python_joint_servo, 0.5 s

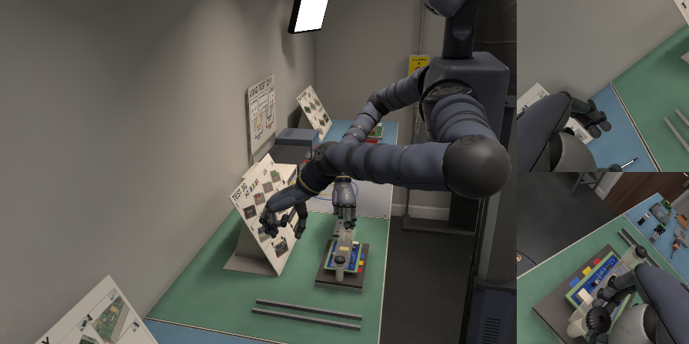R joints 54 50 -98 111 86 -40 -54, 316 -106 108, -1 1 -100, -26 97 1, 24, tips 15 27 124, 24 66 126, 6 66 125, -10 42 56, -22 42 51. L joints 76 95 -91 134 51 -52 53, 409 359 312, 0 0 -100, -100 0 0, 40, tips 15 -19 124, 24 -74 125, 6 -75 125, -10 -40 66, -21 -39 60. Torso joints 930. Base. Camera 170 1248 822, 30 -88 -36, -95 -30 -5
right.servo_j([0.941, 0.868, -1.719, 1.938, 1.493, -0.692, -0.950])
right.gripper.move(0.024)
right.move_thumb(0.015, 0.027, 0.124)
right.move_index(0.024, 0.066, 0.126)
right.move_middle(0.006, 0.066, 0.125)
right.move_ring(-0.010, 0.042, 0.056)
right.move_little(-0.022, 0.042, 0.051)
left.servo_j([1.328, 1.661, -1.593, 2.347, 0.886, -0.911, 0.925])
left.gripper.move(0.040)
left.move_thumb(0.015, -0.019, 0.124)
left.move_index(0.024, -0.074, 0.125)
left.move_middle(0.006, -0.075, 0.125)
left.move_ring(-0.010, -0.040, 0.066)
left.move_little(-0.021, -0.039, 0.060)
torso.move(0.930)
base.move(0.000, 0.000, 0.000)

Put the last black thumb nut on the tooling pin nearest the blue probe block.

right.servo_j([0.904, 0.897, -1.716, 1.973, 1.338, -0.618, -0.737])
right.gripper.move(0.009)
right.move_thumb(0.016, 0.041, 0.120)
right.move_index(0.022, 0.058, 0.124)
right.move_middle(0.006, 0.059, 0.122)
right.move_little(-0.021, 0.041, 0.051)
left.servo_j([1.328, 1.661, -1.592, 2.351, 0.884, -0.913, 0.927])
left.move_index(0.024, -0.075, 0.125)
